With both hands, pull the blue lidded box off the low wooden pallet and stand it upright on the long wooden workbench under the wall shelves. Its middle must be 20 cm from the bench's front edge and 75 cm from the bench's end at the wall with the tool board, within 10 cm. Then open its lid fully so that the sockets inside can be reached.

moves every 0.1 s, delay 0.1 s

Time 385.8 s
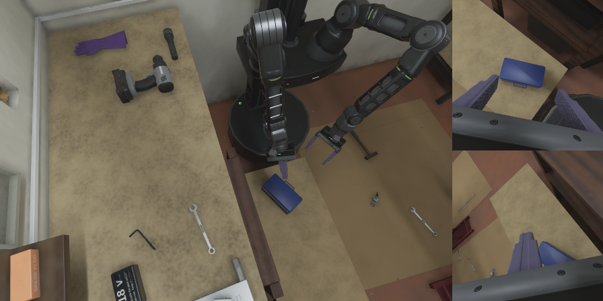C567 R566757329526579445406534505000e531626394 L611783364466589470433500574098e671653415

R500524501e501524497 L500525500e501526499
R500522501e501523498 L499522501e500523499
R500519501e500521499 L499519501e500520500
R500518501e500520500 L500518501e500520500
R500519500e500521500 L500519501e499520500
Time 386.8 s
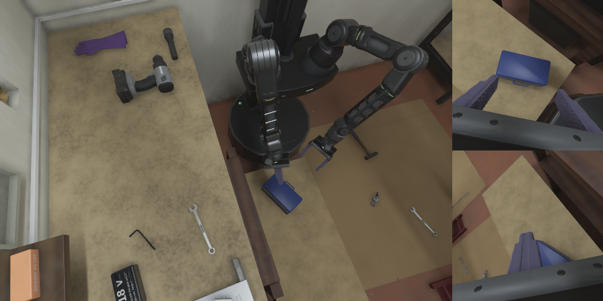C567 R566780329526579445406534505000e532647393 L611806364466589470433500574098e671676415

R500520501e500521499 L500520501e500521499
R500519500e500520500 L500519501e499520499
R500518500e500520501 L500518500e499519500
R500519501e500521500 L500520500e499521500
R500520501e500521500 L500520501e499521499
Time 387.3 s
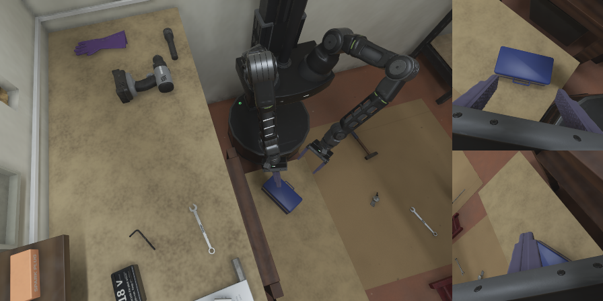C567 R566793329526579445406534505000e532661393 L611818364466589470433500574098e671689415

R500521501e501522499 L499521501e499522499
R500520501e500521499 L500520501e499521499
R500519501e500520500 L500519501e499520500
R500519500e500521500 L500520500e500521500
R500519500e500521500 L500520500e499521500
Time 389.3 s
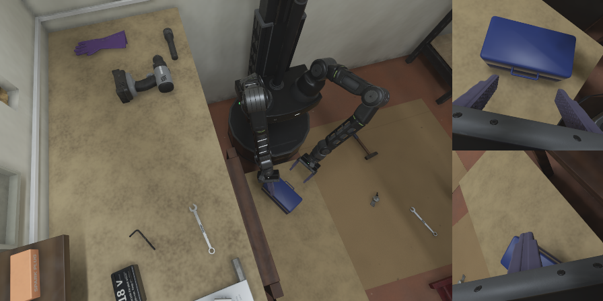C567 R566837329526579445406534505000e532704393 L611863364466589470433500574098e671732415

R500514501e500517503 L500514500e497515501
R500511501e500514503 L500511500e497511500
R500508501e500510501 L500508501e498508500
R500504500e500506499 L500505501e499505500
Re500503499 Le500503499
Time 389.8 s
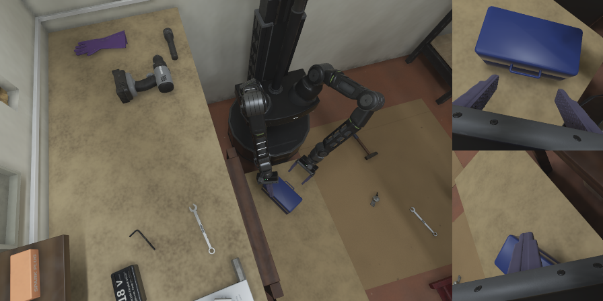C567 R566845329526579445406534505000e531713395 L611871364466589470433500574098e670740416

R499500500
hold
hold
L500501500
L499505498
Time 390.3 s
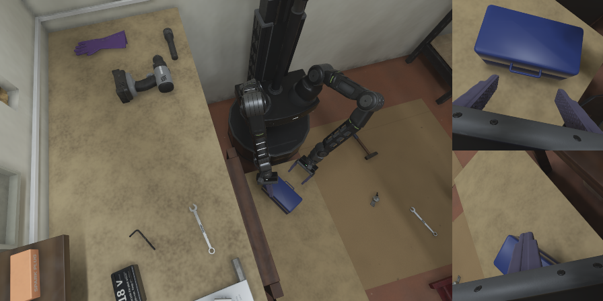C567 R566845329526579445406534505000e531713395 L611871364466589470433500574098e670740415

L497511495
L493521491500499500500
L491529487
L490531487
L490528489
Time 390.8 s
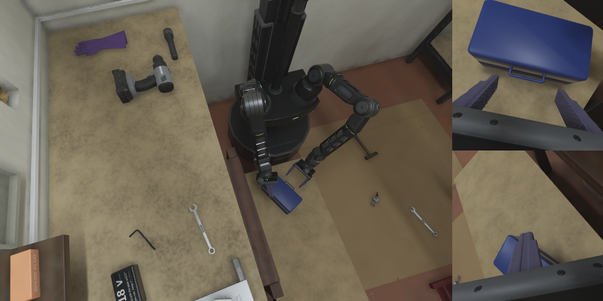C567 R566845329526579445406534505000e531713395 L608882359466589470432500574098e667753410

L492522492
L494515494
L497509496
L498504498
L499501500
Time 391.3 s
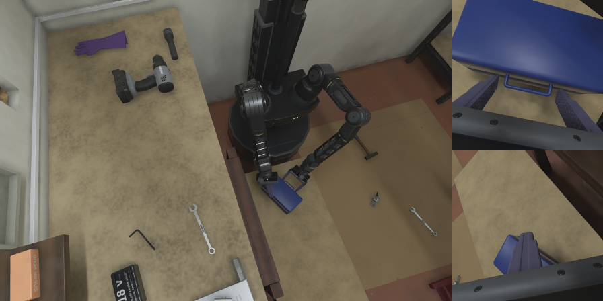C567 R566845329526579445406534505000e531713395 L604891356467589470432500574098e664761407

hold
hold
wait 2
L501500500
hold
hold
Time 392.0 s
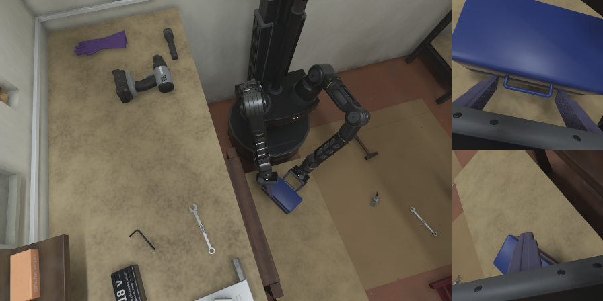C567 R566845329526579445406534505000e531713395 L604892355467589469432500574098e664761407

L500499500
hold
L500499500500500500460
L500499500500500500460
L500499500499500500460
hold
L500500501500500500460
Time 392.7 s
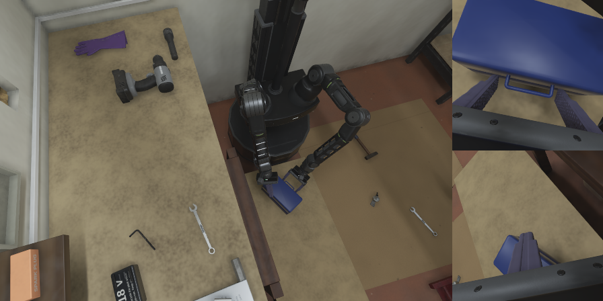C567 R566845329526579445406534505000e531713395 L604892355467589469432500574093e664761407

L500500500500500500460
L500499500500500500460
L500499500500500500490
L500499500500500500490
L500499500500499500490
L501499500500497500500
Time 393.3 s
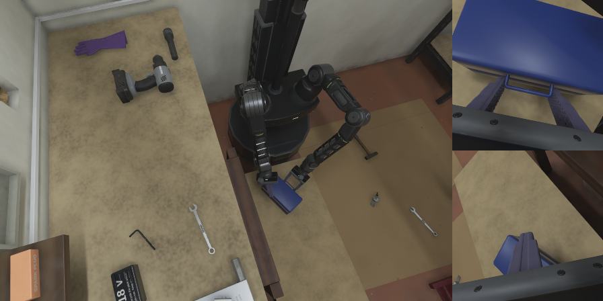C567 R566845329526579445406534505000e531713395 L604892355467589469432500574074e664761407

L502500501500494500500
L503500501500491500500
L504499501500488500500
L504499500500487500500
L504500500500486500500
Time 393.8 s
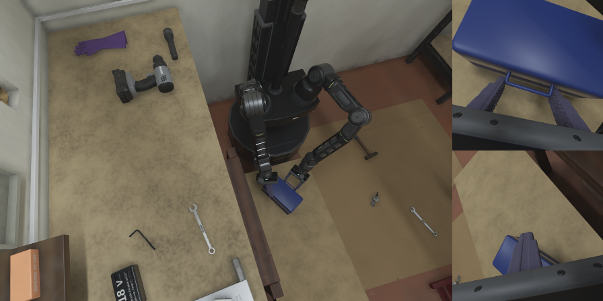C567 R566845329526579445406534505000e531713395 L605892356471589465423500564075e670766410

L504499500500486501500
L503499500500487501500
L502499500500488501500
L502500500500488501500
L502499499500487501500
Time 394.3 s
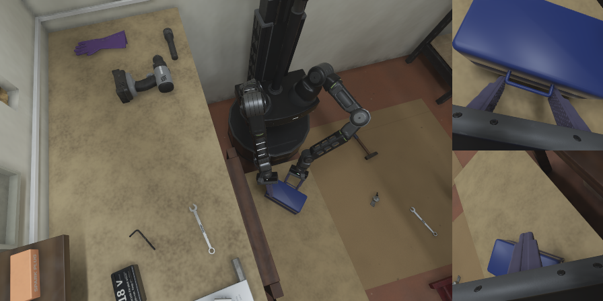C567 R566845329526579445406534505000e531713395 L607892355482589458409501541075e675775414

L502499499500489501500
L501499499500491501500
L501499500500494501500
L500499500501496501500
hold
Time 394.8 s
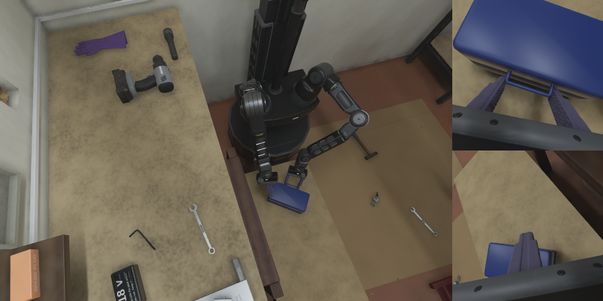C567 R566845329526579445406534505000e531713395 L608892355488589456404501528075e675778414

hold
hold
L500499500500499501514
hold
hold
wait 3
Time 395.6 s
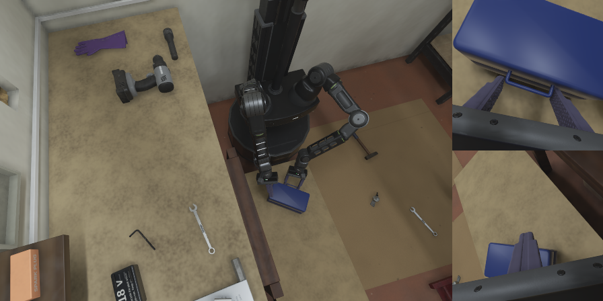C567 R566845329526579445406534505000e531713395 L608892355488589456404500527088e675778414

R500502503 L501499503
R500507506 L502499506
R500517512500501500500 L506498511499500501500
R500528519500502500500 L511497517497502502500
R499536524500502500500 L516497517494504505500
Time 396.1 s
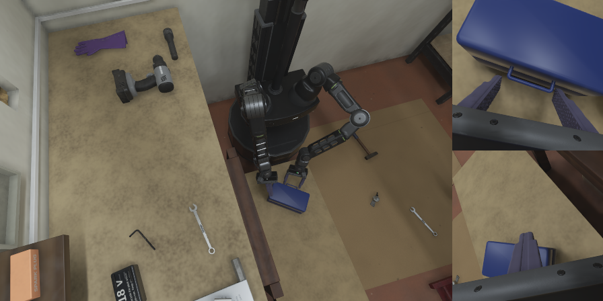C567 R566849332525579445406534506000e532715392 L609891357487589456404499527088e677778416

R499541526499503500500 L520498513492507508500
R499544525499503500500 L524499506490509510500
R499544522500503500500 L528501496489510511500
R499542519500503500500e515542482 L533503486489510511500
R499539516500503500500e514541486 L537504478489509511500
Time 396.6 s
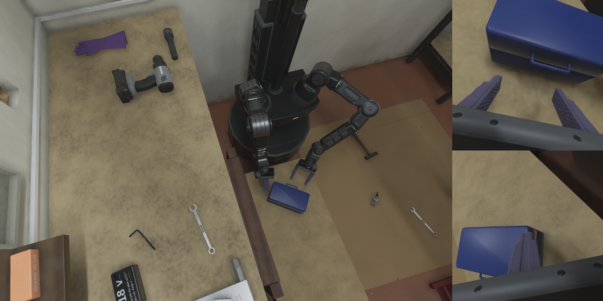C567 R566872345523579443406534510000e540734380 L621891362468578446409490540088e695782435

R499535512 L538505472490508511500
R499530508500502500500 L537506468491508509500
R499525505500503500500 L535506467492507508500
R500520503 L531505468493505507500
R500515502500501500500 L524504473494504505500
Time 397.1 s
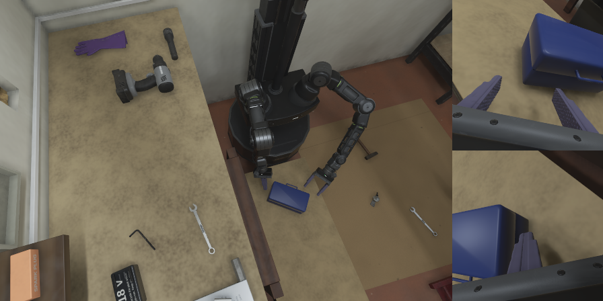C567 R565892351519579442407534515000e545757374 L643895344444559441420482557088e694797443

R500509501 L516502482496502503500
R500504500 L509501490498501501500
R500501500 L504500496499500500500
hold
hold
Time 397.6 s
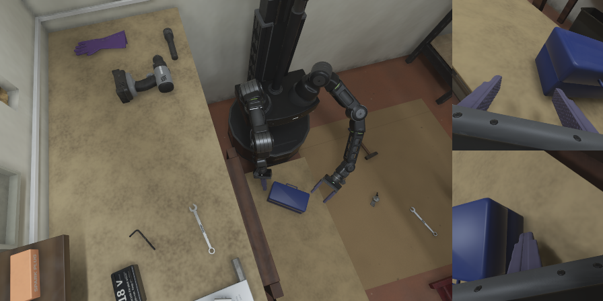C567 R565896351519579442407534516000e545759374 L649896337440553440423481561088e689802440

hold
hold
hold
R499499499 L499499499
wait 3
L500499498500500500460
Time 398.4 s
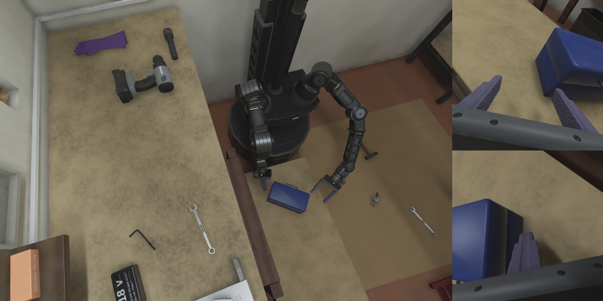C567 R565896351519579442407534516000e545759374 L649896337440553440423481561088e689802439

R500500500 L499499496500500500460
R500501500 L497500492500500500460
R500502500 L496501488
R500502500 L493501486500500500460
R500502501 L493501486500500500460
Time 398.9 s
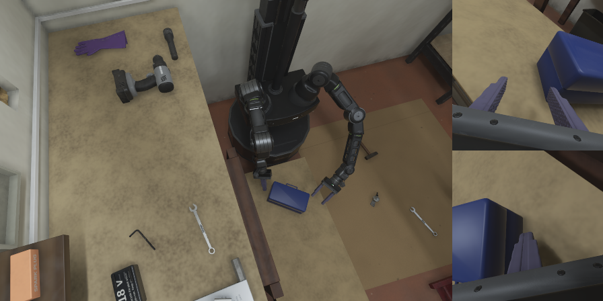C567 R565897351519579442407534516000e545760374 L647896332440553440423481561066e686803436

R500502501 L492501485500500500460
R500502500 L491501486500500500460
R501502500 L490502487499499500460
R501502500 L489502488499499499460
R502502499 L487502490
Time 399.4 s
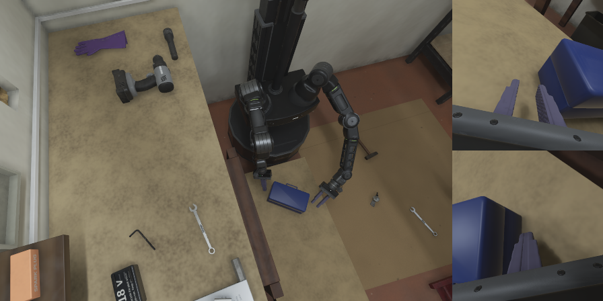C567 R566898351519579442407534516000e545762374 L642898324440553440423481561022e676806428

R503501498 L485501493500500500500
R505501498 L484501498
R508501498 L484500501
R510500497 L484500504
R511499496 L484500506
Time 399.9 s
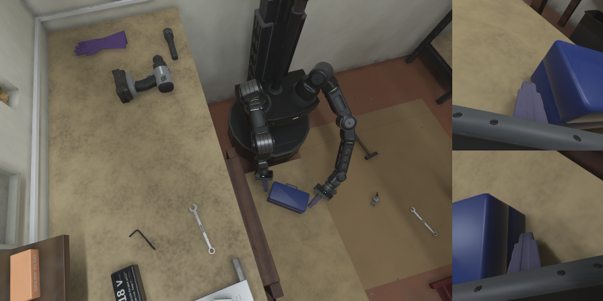C567 R569899349519579442407534516000e547762374 L633899323440553440423481561000e675807427

R512499496 L485499506
R513499496 L487499505
R513499496 L488499505
R515500495 L485499506
R515500494 L483499506
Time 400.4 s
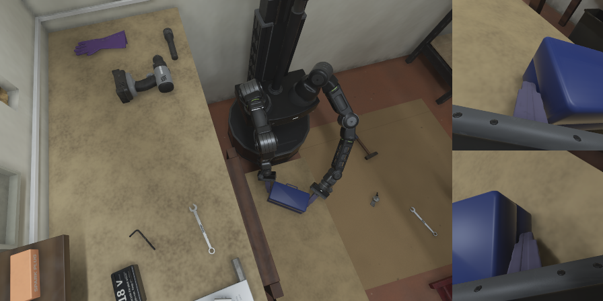C567 R572899348517580442407532518000e550762375 L630899325442554438421483559000e677806429

R515500494 L482499506
hold
hold
R515499494
R515496494e502499500 L482496506e496500499
R514492494e502496500 L482492506e496496499
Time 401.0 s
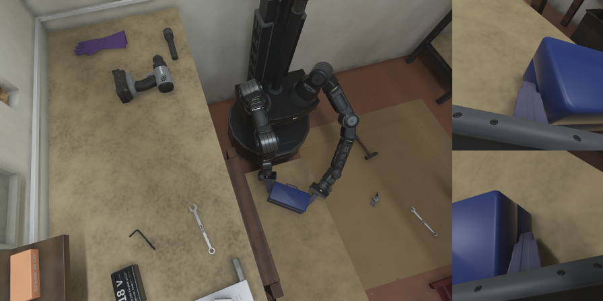C567 R572899348516580443407531518000e551761375 L630899325444554437420484558000e678806430

R513487494e500491500 L481487506e495491498
R513481494e499487500 L481483506e495488497
R514478495e499484500 L481480506e495485497
R514475494e499481500 L481477505e495483497
R513472494e498478500 L481474505e497480498
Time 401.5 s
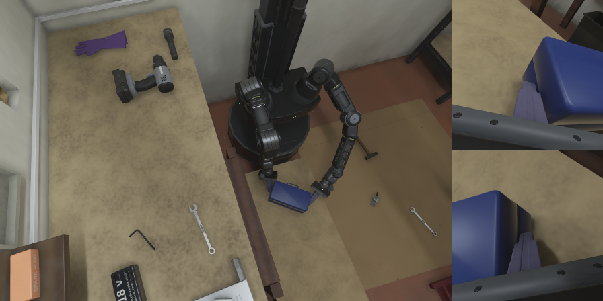C567 R573892348516581443407531518000e552753375 L630891325444555438420484558000e679797430

R513471494e498476500 L480473506e498479498
R513471494e498477500 L481474506e498480498
R514474494e499479500 L481476505e496482497
R514477495e499483500 L481480505e494485497
R513477495e499483500 L481480506e494485497
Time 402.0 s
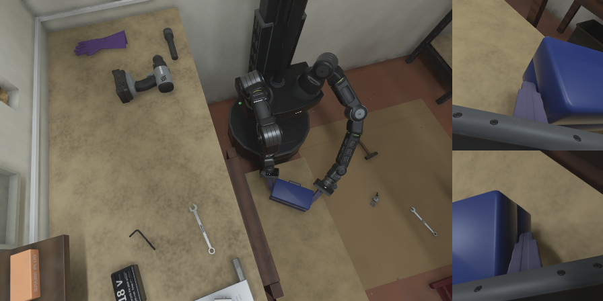C567 R573880348515581443407531518000e552740375 L630879325444555438420484558000e680785431

R513476494e499482500 L480478506e495483497
R513476494e499482500 L481478506e495483497
R513477494e499483499 L481479506e494484497
R513476495e498482499 L481478506e494483497
R514474495e498480500 L481476505e495482497
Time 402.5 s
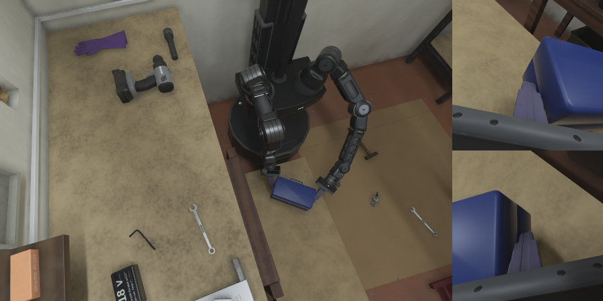C567 R572869348516581443407531518000e552730375 L630868325444555438420484558000e679775431

R514474495e499480500 L481477505e495483497
R513476494e499482500 L481478506e495484497
R513476494e499482500 L480478506e495483497
R513476495e499482500 L480478506e495483497
R513476495e499482500 L480479506e494484497
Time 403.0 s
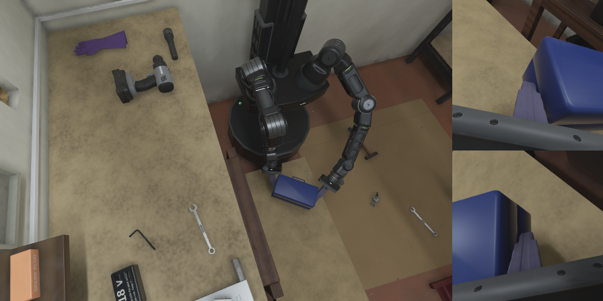C567 R573858348515581443407531518000e552719375 L630857325444555437420484558000e680763431

R513476494e499482500 L481479506e494484497
R513476494e499482500 L481478506e494484497
R514475495e499481500 L481476506e495482497
R514473495e499479500 L481475506e496481497
R513474495e499480500 L481477506e495482497
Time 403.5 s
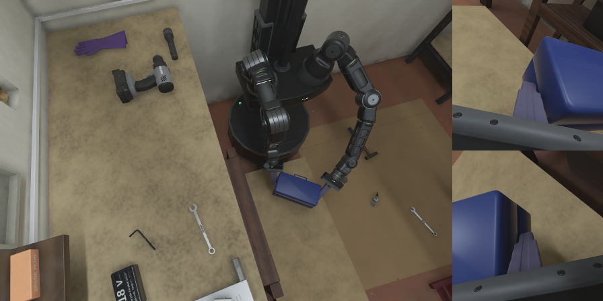C567 R573847348515581443407531518000e552707375 L630846325444555438420484558000e680752431

R513475495e498481500 L480478506e495482497
R513476495e498482500 L480478505e495483497
R513477494e499483500 L481479505e495484497
R513477494e499483500 L481480506e494485497
R514476494e499482500 L481479506e494484497
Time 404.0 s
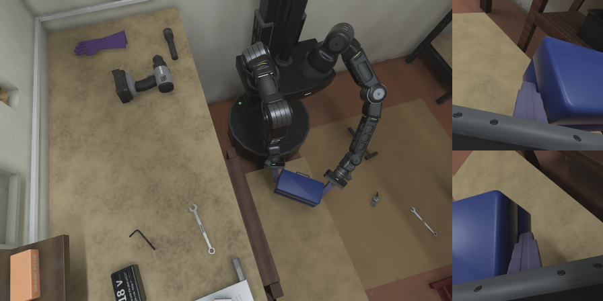C567 R572836348516581443407531518000e552697375 L630835325444555438420484558000e680742431

R514475495e499482500 L481478506e495483497
R513477495e499483500 L481479506e494484497
R513477495e499483500 L480479506e494484497
R513476494e499482500 L480478506e495483497
R513476495e499482500 L481478506e495483497
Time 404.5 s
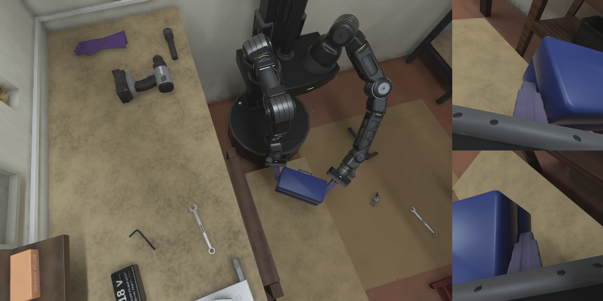C567 R573826348516581444407531518000e552686375 L630825325444555437420484558000e680731431

R513476495e499482500 L481478506e495483497
R513476495e499482500 L481479506e494484497
R513476495e499482500 L481479506e494484497
R513478495e499484499 L481479506e493484497
R513481495e499487499 L481482506e491486496
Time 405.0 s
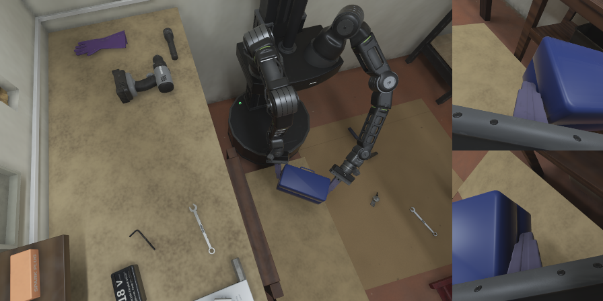C567 R573815348516581443407531518000e552676375 L630814325444555438420484558000e679721431

R513484495e499490499 L481486506e491490496
R513487494e499493500 L481490506e494495497
R513490494 L480493505e495499497
hold
hold
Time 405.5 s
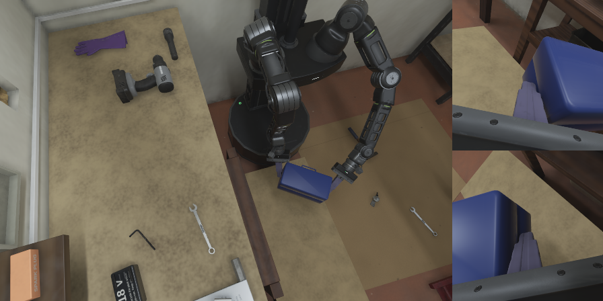C567 R573811348516581444407531518000e552672375 L630810325444555438420484558000e678717431

hold
R514489494 L482492506
R515483493 L483485506
R517472491 L485474505500503503500
R518462491498496497500 L485464504
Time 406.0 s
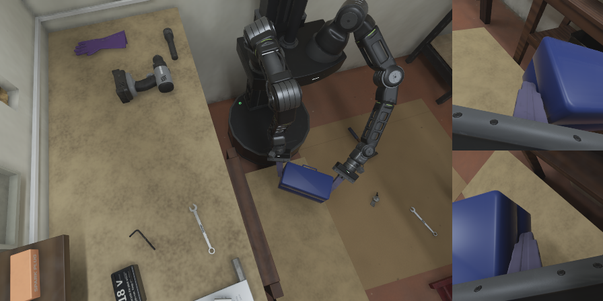C567 R573807348515581444407531518000e552670375 L631806325444555437420484557000e680715431

R517451489 L485454503501503504500
R515445488498496497500 L484447502
R513441488 L482443502500503504500
R510440489498496497500 L479442503
R507441489 L475442503500503504500
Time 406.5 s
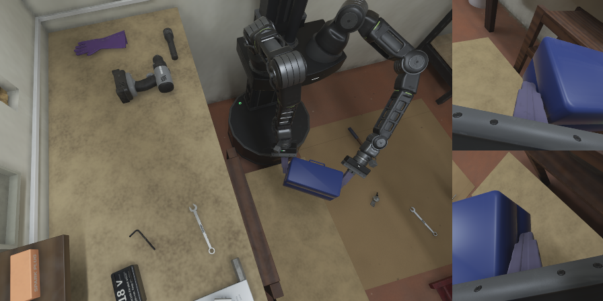C567 R574782344516582445406530516000e549646381 L632781323447555436418484554000e691696432

R504442490498496497500 L472442503500503504500
R500442491497495498500 L469443504500503504500
R497442491497495498500 L465444505500503504500
R494443491498495497500 L462445506500503504500
R491445492498495497500 L459445507500503504500
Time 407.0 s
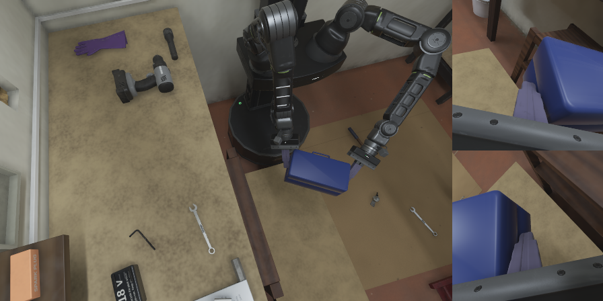C567 R568753342517582446405529513000e538619398 L627752323450555433415484551000e694672432

R487446494498495498500 L456447508500503504500
R486449495 L454450508500503504500
R490460496498496498500 L458461508
R496472498 L464473508500505504500
R499476498 L467478508
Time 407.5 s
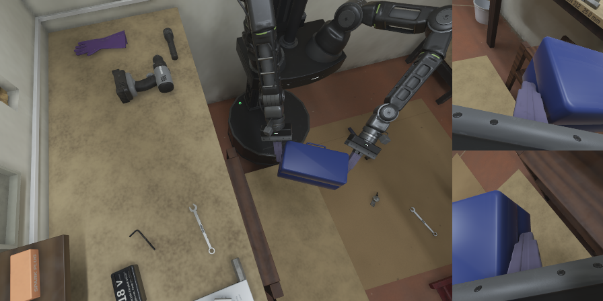C567 R555731340519582446405529510000e524606421 L615730324452555431413484547000e688650431

R499475499498496498500 L467478508500505503500
R499475500 L467478508500504503500
R500477501 L468481509
R502480502 L469484508
R502482503 L469485508
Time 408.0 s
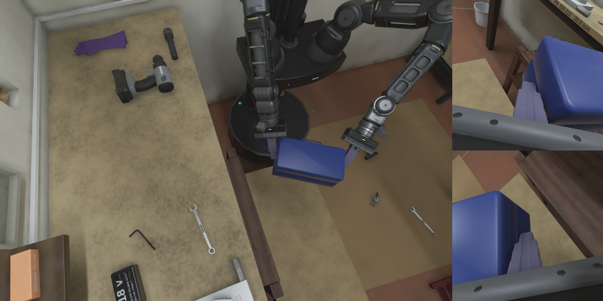C567 R548722340519582446404528509000e521603431 L608721325454554430413484546000e684642432

R502484503 L469485509
R502485502498496498500 L469485509500505504500
R501486502499496498500 L469485509
R500486501 L468484509501505503500
R491480502499496497500e504497514 L459477511e480481496
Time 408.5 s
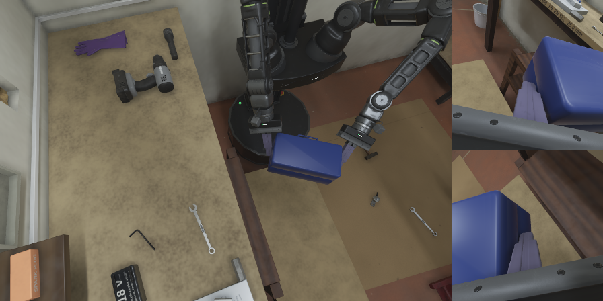C567 R543715341520582446404528507000e520602438 L603716326454554430412483545000e681638432

R478471503e515495519 L447468515500504503500e473475497
R470466504498495497500e521495518 L439464517e469474498
R468467505499495498500e523497510 L436465518500504503500e466476498
R466472506499496498500e520499501 L435469519501504504500e466479498
R465476509499496497500e516500494 L433472520e466483497
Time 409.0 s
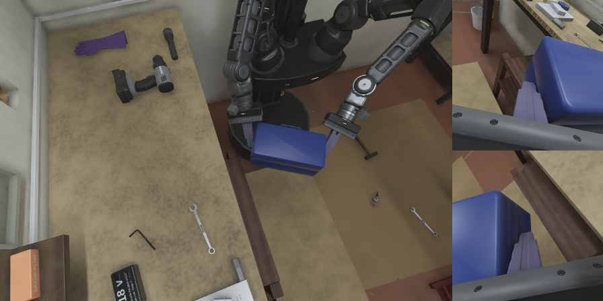C567 R520699344520582447404527504000e534599447 L581700331456554428411483542000e663621433

R464479510499495497500e510501487 L431476521500505503500e467488495
R463483510e503502482 L431479522500505504500e468492493
R462487511e496502479 L430482523e470497490
R461491512e489503477 L429486523500506504500
R461494511499496497500e481504477 L428489522500507504500
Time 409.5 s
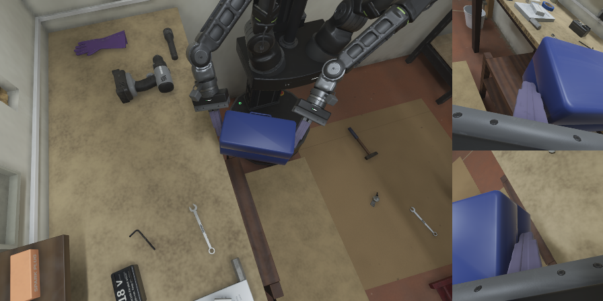C567 R492691351521582447404526502000e537600437 L553692339455554428411481542000e646617430

R461497511e474505479 L428492521500507504500
R461500510e464506489 L428494520500508505500
R461502509499498496500e455507499 L428496519500508505500
R461503507e450509506 L428497518500508505500
R460504505499498497500e444512516 L428498516500509505500
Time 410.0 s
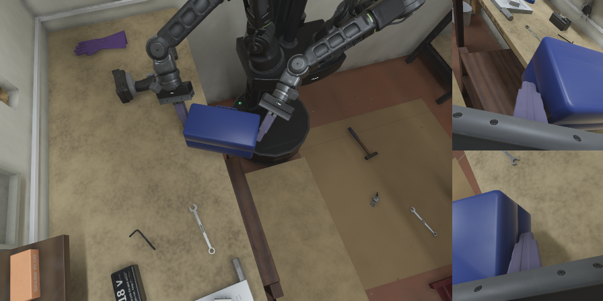C567 R466691357521583448403526502000e522603432 L526693344452553430413479544000e632621424

R461505503499499497500 L428500514500509505500
R461505502 L428501513500509505500
R462506500e441531524 L429501512500509505500
R464508498497499496500 L432503511500509505500
R472511495 L441504510501508505500
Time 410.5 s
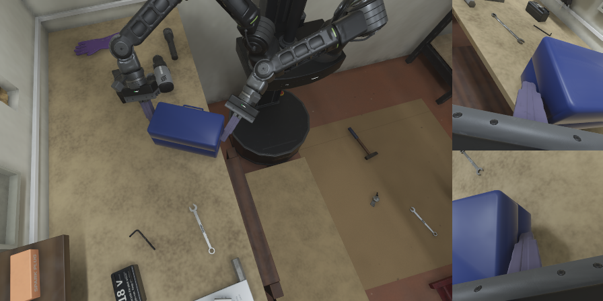C567 R434696361519583448403525505000e487617445 L493697346445551434417477551000e607634417

R480511495498498497500e466533505 L449505510501508504500
R489510494498498497500e474528503 L458505511
R497511495 L465506511501506504500
R504511495 L473506511
R509510494 L478507512500506504500
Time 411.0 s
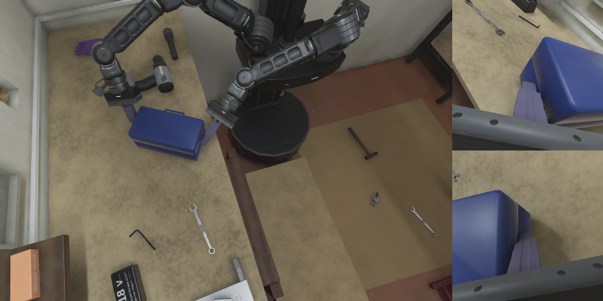C567 R420703361518583448403525506000e475629447 L480704345443551436419476553000e596644417

R512508494 L482504512
R515506495 L484502512
R516503495 L485501512
hold
R514502495 L487501511
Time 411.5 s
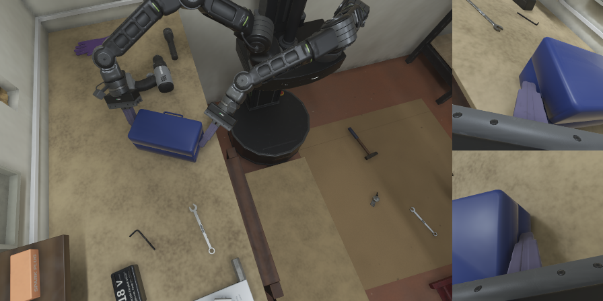C567 R419705361518583447403525506000e474630447 L479706345442550436419475554000e595645417

R510502496 L491501511
R505502497 L496501510
R499502498e489518500 L501501508
R496502499e489517500 L504501504501503501500
R494502502e492513499 L506501501
